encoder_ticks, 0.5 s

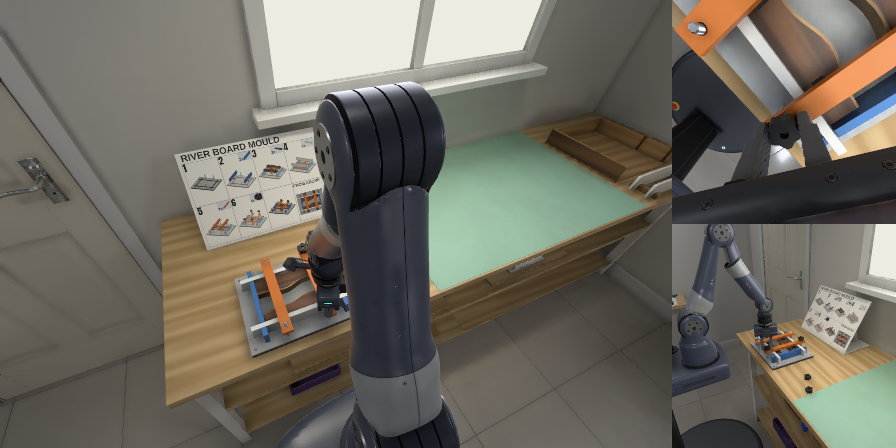R joints 5 30 118 0 32 107, 371 -26 857, 0 0 -100, 92 -38 0, 30. Torso joints 496. Base. Camera 15 120 1524, 64 -30 -71, -42 -91 0
2106,2391,3386,2052,2414,3269,30,496,0,0,2048

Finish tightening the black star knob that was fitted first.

2108,2390,3386,2050,2415,3402,1,496,0,0,2048
